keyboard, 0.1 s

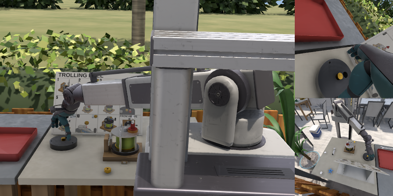R -347 563 1314, 0 100 1, -61 -1 79, 93, tips 15 -27 114, 21 119 109, 4 121 113, -13 121 109, -29 116 87. Base. Camera 621, 1 29 96, 100 -3 0

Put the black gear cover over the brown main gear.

> f6 w1
